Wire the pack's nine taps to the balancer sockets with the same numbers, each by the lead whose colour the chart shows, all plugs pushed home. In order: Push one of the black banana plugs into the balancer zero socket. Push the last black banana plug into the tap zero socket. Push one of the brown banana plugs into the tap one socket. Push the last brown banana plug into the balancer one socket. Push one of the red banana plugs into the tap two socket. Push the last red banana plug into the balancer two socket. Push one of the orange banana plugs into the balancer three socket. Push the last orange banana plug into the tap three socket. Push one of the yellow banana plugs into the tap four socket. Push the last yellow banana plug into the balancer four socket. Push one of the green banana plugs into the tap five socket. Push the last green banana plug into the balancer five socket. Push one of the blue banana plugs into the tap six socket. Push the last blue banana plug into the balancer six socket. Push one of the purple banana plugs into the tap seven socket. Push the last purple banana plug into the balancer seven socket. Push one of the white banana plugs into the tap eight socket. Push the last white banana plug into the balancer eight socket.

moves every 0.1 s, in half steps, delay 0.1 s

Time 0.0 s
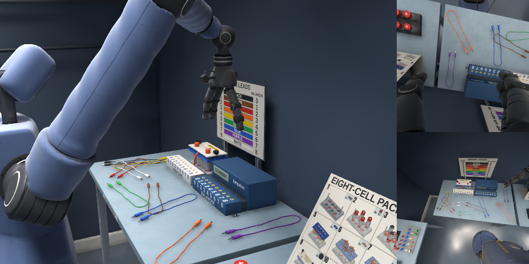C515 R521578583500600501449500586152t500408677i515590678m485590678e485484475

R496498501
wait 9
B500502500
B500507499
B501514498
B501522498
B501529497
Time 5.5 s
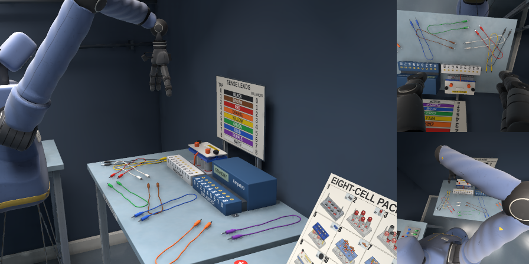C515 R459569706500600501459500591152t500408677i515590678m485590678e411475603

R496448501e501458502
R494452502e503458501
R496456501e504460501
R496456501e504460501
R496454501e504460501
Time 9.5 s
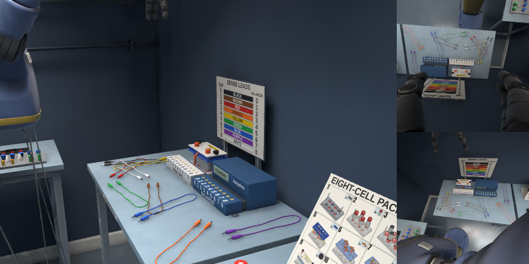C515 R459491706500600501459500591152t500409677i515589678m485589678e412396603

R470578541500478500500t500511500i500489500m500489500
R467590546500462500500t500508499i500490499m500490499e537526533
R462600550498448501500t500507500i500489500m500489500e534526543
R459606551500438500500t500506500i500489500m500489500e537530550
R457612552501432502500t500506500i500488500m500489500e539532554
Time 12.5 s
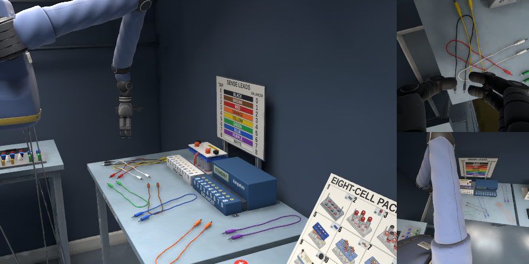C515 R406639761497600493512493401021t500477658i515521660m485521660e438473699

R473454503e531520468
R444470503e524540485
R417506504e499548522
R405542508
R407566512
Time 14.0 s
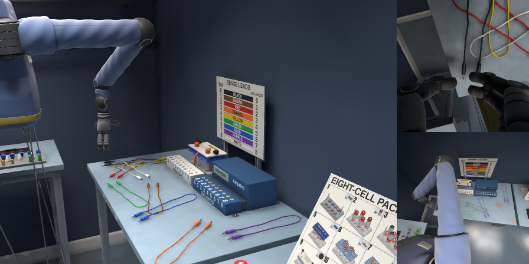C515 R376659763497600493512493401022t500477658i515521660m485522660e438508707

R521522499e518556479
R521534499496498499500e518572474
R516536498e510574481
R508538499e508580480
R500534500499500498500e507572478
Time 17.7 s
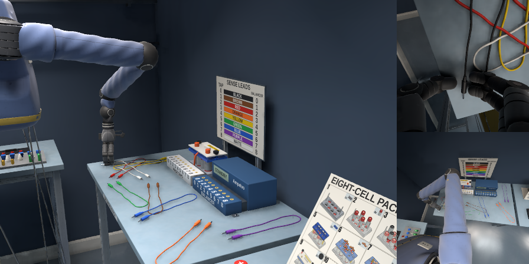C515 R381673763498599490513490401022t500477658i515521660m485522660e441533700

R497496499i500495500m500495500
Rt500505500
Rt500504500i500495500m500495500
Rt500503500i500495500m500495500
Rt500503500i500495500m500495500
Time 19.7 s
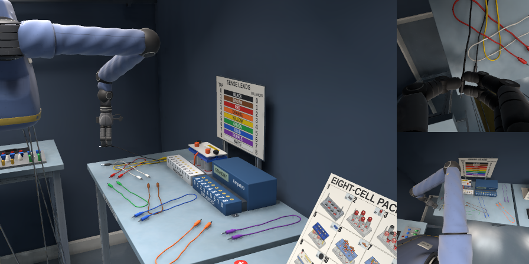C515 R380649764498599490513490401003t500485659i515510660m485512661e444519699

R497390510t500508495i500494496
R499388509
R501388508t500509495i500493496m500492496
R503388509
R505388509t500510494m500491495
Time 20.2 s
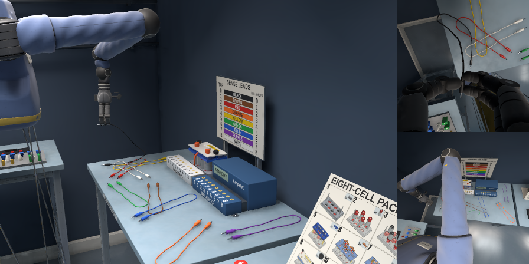C515 R380617767498600490513491401003t500485659i515510660m485512661e445495697

R508388510
R512388509t500511493i500492495m500490494
R514390510
R517390511
R521390512t500512493i500491495m500489494e491426480
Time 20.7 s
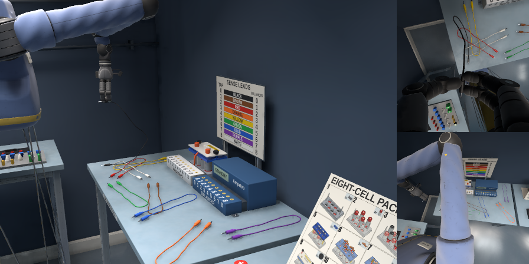C515 R383591769498599490513490401003t500486659i515510660m485512661e445480693

R523390511e488424479
R527392510t500513492i500490494m500488493
R529394509
R533394509t500514491i500489493e484430474
R535396509e476420475
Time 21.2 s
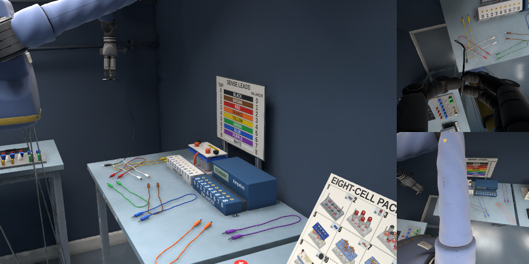C515 R391563771498599490513490401003t500486659i515510660m485512661e442461686

R539396509e471414472
R541398509e460404472
R543404508e444388469
R543408506e427378469
R546410505e415378471
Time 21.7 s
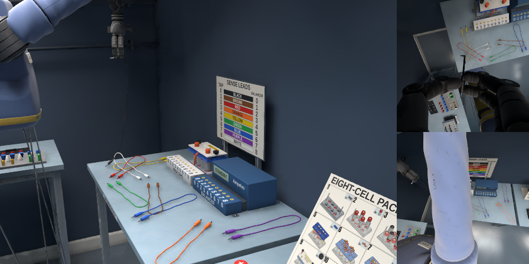C515 R402537773498599490513490401003t500486659i515510660m485512661e433436678

R548410504e410388473
R549416501e413404478
R544424499e434434483
R536434494e459460487
R527448492e466470489
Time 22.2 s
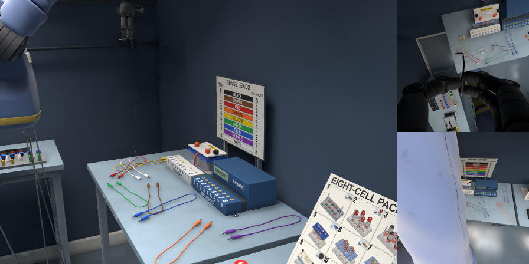C515 R414516773498599489513490401003t500486659i515510660m485512661e412409671

R513470495e475480496
hold
hold
hold
hold
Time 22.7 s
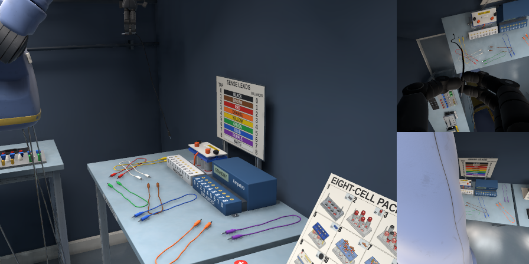C515 R418511772498599490513490401003t500486659i515510660m485512661e407405669

hold
R494498502
hold
hold
hold
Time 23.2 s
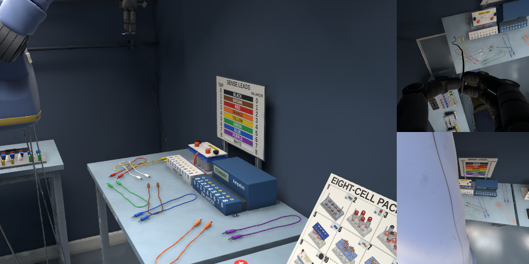C515 R417511772498599489513490401003t500486659i515510660m485512661e406405669

hold
hold
hold
hold
hold
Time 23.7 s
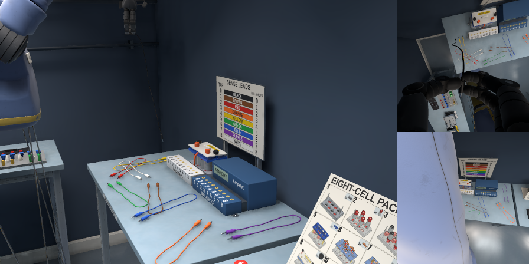C515 R417511772498599489513490401003t500486659i515510660m485512661e406405669

hold
hold
hold
hold
hold
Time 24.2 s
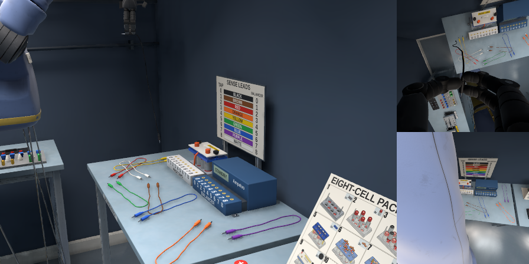C515 R417511772498599489513490401003t500486659i515510660m485512661e406405669

hold
hold
hold
hold
hold
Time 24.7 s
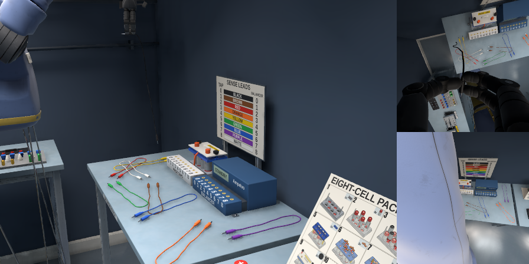C515 R417511772498599489513490401003t500486659i515510660m485512661e406405669

hold
hold
hold
hold
hold
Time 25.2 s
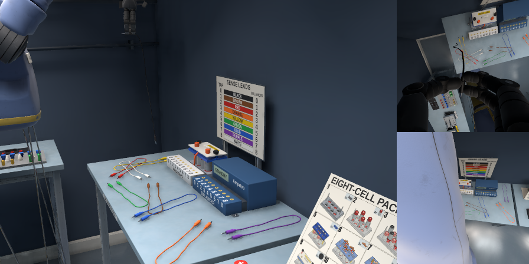C515 R417511772498599489513490401003t500486659i515510660m485512661e406405669

hold
hold
hold
hold
hold
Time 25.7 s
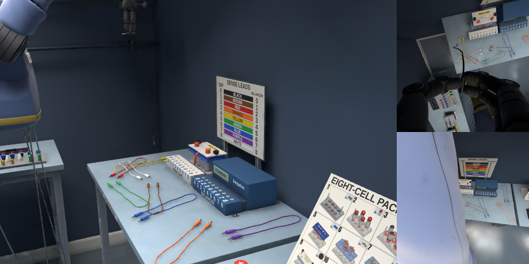C515 R417511772498599489513490401003t500486659i515510660m485512661e406405669

hold
hold
hold
hold
hold
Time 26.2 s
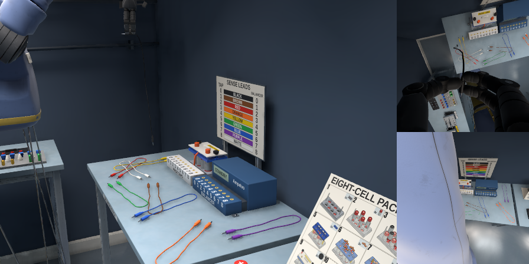C515 R417511772498599489513490401003t500486659i515510660m485512661e406405669

hold
hold
hold
hold
hold
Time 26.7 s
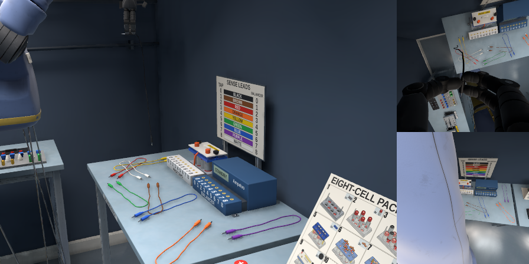C515 R417511772498599489513490401003t500486659i515510660m485512661e406405669

hold
hold
hold
hold
hold
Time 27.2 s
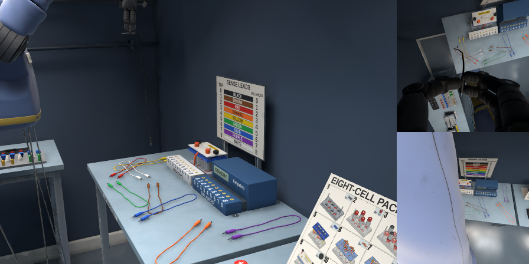C515 R417511772498599489513490401003t500486659i515510660m485512661e406405669

hold
hold
hold
hold
hold
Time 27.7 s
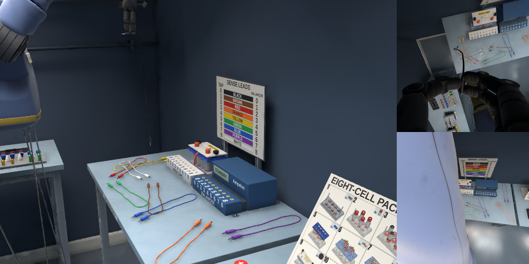C515 R417511772498599489513490401003t500486659i515510660m485512661e406405669

hold
hold
hold
hold
hold
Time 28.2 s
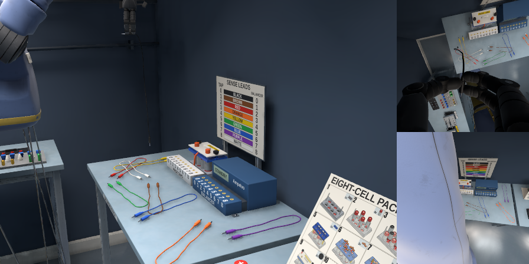C515 R417511772498599489513490401003t500486659i515510660m485512661e406405669

hold
hold
R496496465
R498494429
R504490399
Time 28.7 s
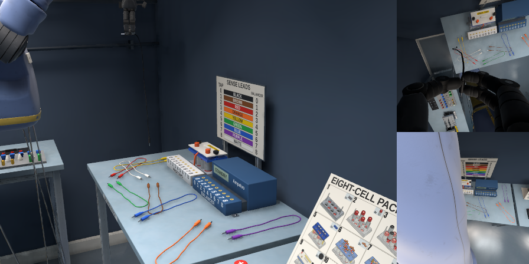C515 R417511768498599489513490401003t500486659i515510660m485512661e407404667

R511492383
R519500374
R524512372e536498387
R533532378e538508393
R539550384e543520402
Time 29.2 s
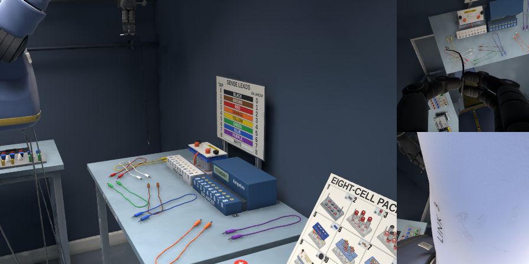C515 R423512736499600491513491401003t500486659i515510660m485512661e417401638

R545568395e549532412
R550580401497504499500e551542422
R551590410497518499500e555552434
R553594417499534496500e557558439
R552596426499560492500e559564445
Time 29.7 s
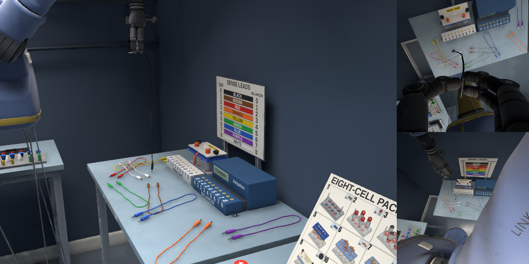C515 R436533710498599490505490401003t500486659i515510660m485512661e430410615

R548592432500580487500e557568446
R541582443503590486500e551568439
R536568453509592484500e543564431
R529560458515592482500e534562422
R527554463521590482500e527562416
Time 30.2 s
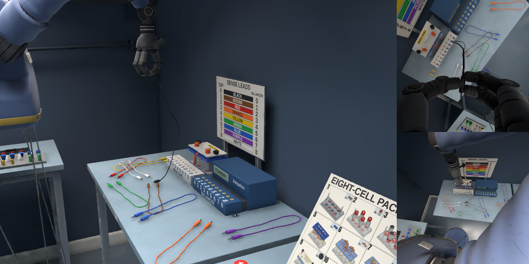C515 R449555694501600495435497424003t500486659i515510660m485512661e443427598

R526550465524588485500e521564412
R525546468529588485500e516566409
R523546470532588489500e513570406
R524544472535588492500e510572403
R525542474539586497500e505578401
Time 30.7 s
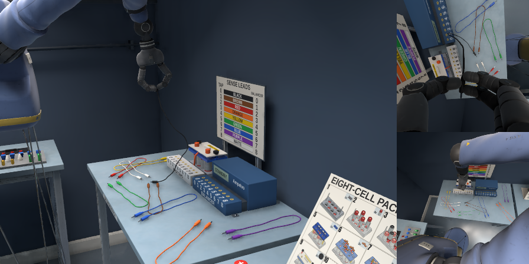C515 R457569685516598513401517496003t500486659i515509660m485512661e448442577

R523542475542584500500e500584398
R520542474546582503500e494590394
R521540476548580504500e488596390
R521540476551578507500e479604388
R522542477555576512500e470610386
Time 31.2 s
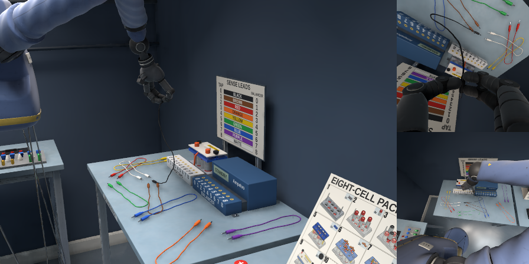C515 R464580679531589533427500569003t500486659i515509660m485512661e448462553

R524542479559572515500e460616383
R524540479562570518500e448616385
R523540481563566522500
R523542481566562523500
R526540482569558526500
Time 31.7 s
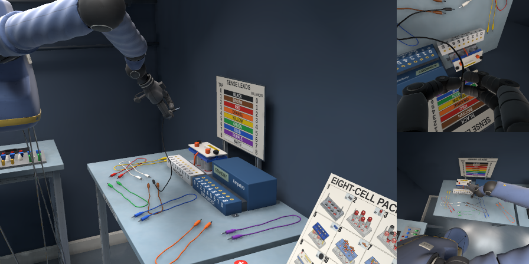C515 R472591673545573552485449585003t500486659i515509660m485512661e439489528

R526542482570556530500e427596416
R527542482573552533500
R530544483576548534500
R530544483577542536500e469560473
R533544484577538538500e492548494
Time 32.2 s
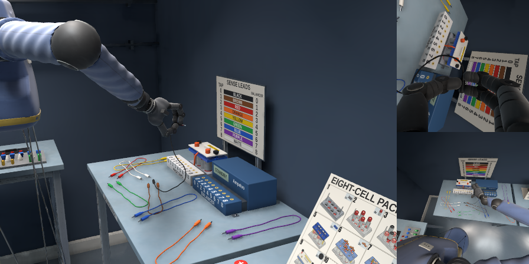C515 R480603669555551566539414533002t500486659i515509660m485512661e425512511

R533546486578534540500
R534552488579530542500
R535554490579526544500e529562534
R535556492580522546500e534568543
R537560495579516548500e538574552
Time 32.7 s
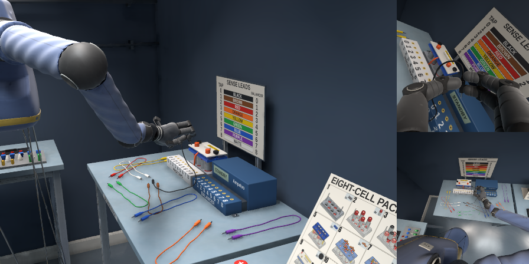C515 R489616665561525576571440463002t500486659i515509660m485512661e428525514

R540566498574512548500e538580559
R546576503562508544500e538582565
R545586507547506536500
R538584512526504520500e514586550
R526574512e496578531
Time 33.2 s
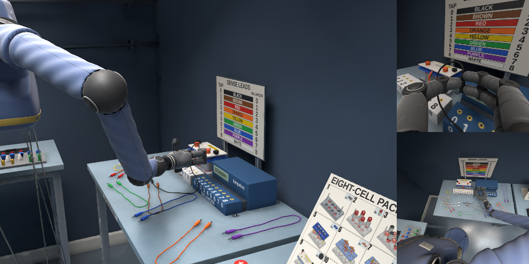C515 R501635665561506579579498439003t500486659i515509660m485512661e436543528

R511544507e493550515
R501514504
hold
hold
hold
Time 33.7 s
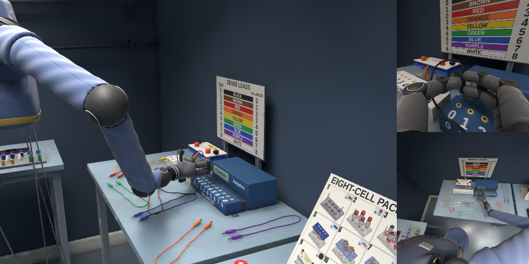C515 R504644666562505578579500438003t500486659i515509660m485512661e436554532

hold
R499496503
R501494502
hold
R498496501
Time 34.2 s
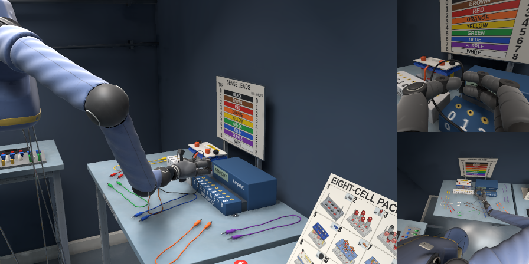C515 R504643666562505578579500438003t500486659i515509660m485512661e436554532

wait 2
R487504498
R479512495
R483516495
R494516500
R499514504
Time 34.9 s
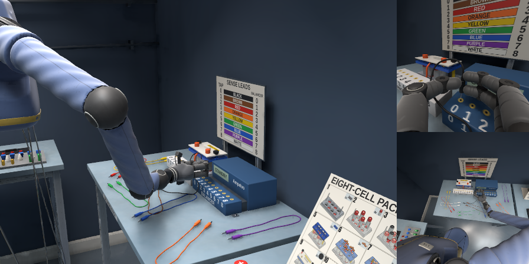C515 R502646665562505578579500438003t500486659i515509660m485512661e435555532

R500512506
R501508508
R502504506
R502504506
R502504506
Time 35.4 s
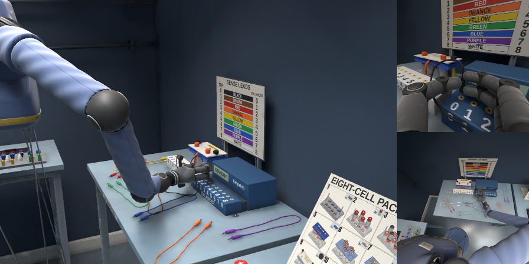C515 R503650666562505578579500438003t500486659i515509660m485512661e436558534

R503504508
R503502508
R500504506
R499504503
R498502501
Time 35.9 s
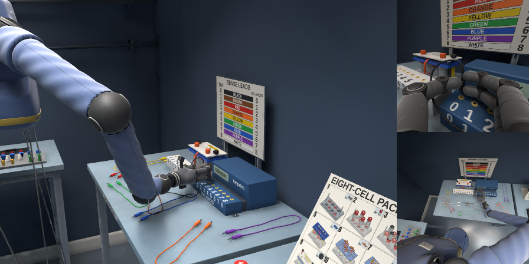C515 R504652668562505578579500438003t500486659i515509660m485512661e437560537

hold
hold
hold
hold
hold
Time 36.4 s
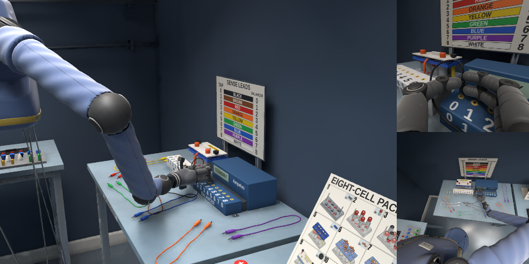C515 R504652668562505578579500438003t500486659i515509660m485512661e437560537

R496496499e503498503
Re503496501
Rt500515490i500488493m500487492
R496498499
hold
hold
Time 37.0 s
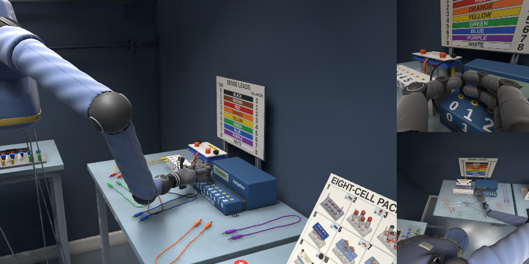C515 R504652668562505578579500438002t500486659i515510660m485512661e437560537

R492502501t500516490m500486492
R490508501
R490512501
R492514503i500487492m500484491
R494516502
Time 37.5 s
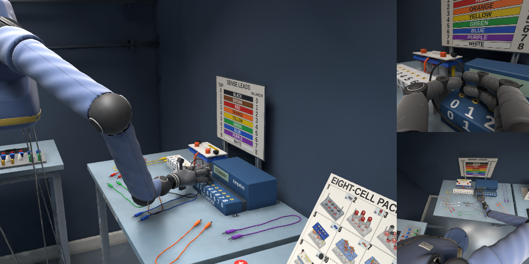C515 R503653668562505578578499438002t500487659i515510660m485513662e437561537

R494516502
R494520500
R494522500
R492518501
R492516501e503506509
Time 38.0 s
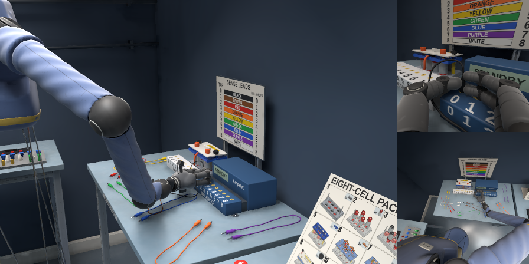C515 R504656668562505578578499438002t500487659i515510661m485512662e437563539

hold
hold
R492510501
R491504499
R491500499t500510493i500492494m500490493
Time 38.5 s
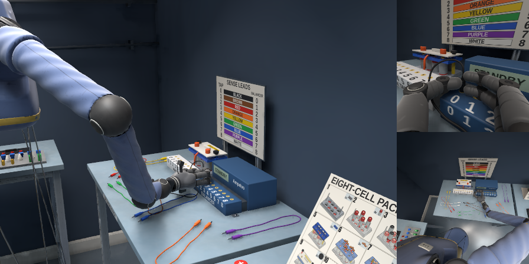C515 R504656668562505578578499438002t500487659i515510661m485512662e437563539

R491496499t500499499i500503498m500501497
R491494499t500491499i500511499m500508498
R491492499t500490500i500512500m500509499
Rm500510500
Ri500504500m500504500
